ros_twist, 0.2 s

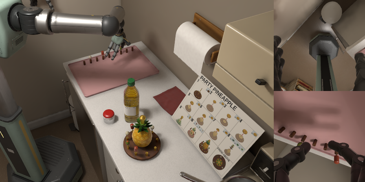R 535 -451 134, 27 11 -96, -92 32 -22, 31, tips 0 -25 144, 23 95 135, 0 23 146, -23 102 129. L 571 125 308, 0 0 -100, 0 -100 0, 126, tips 0 76 145, 23 -74 147, 0 -74 147, -23 -74 147. Base. Camera -794 -1083 1113, 68 26 -68, 36 -93 0

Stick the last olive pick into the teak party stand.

right_twist: {linear: {x: 0.217, y: 0.082, z: -0.002}, angular: {x: 0.25, y: 0.36, z: 0.07}}
right_gripper: {position: 0.031}
right_thumb: {thumb_x: 0.000, thumb_y: 0.000, thumb_z: 0.000}
right_index: {index_x: 0.000, index_y: 0.000, index_z: 0.000}
right_middle: {middle_x: 0.000, middle_y: 0.000, middle_z: 0.000}
right_ring: {ring_x: 0.000, ring_y: 0.000, ring_z: 0.000}
left_twist: {linear: {x: 0.000, y: 0.000, z: 0.000}, angular: {x: 0.00, y: 0.00, z: 0.00}}
left_gripper: {position: 0.126}
left_thumb: {thumb_x: 0.000, thumb_y: 0.000, thumb_z: 0.000}
left_index: {index_x: 0.000, index_y: 0.000, index_z: 0.000}
left_middle: {middle_x: 0.000, middle_y: 0.000, middle_z: 0.000}
left_ring: {ring_x: 0.000, ring_y: 0.000, ring_z: 0.000}
cmd_vel: {linear: {x: 0.000, y: 0.000}, angular: {z: 0.00}}
